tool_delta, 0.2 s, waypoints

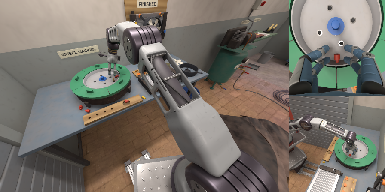R -253 414 660, -24 97 -6, -21 1 98, 37, tips 18 -27 147, 18 27 147, -18 27 146, -18 -27 147. Base. Camera 551, 0 72 69, 100 0 0

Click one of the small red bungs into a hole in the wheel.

R500498501501487495499t500500500i500500500m500500500r500500500 B500500500
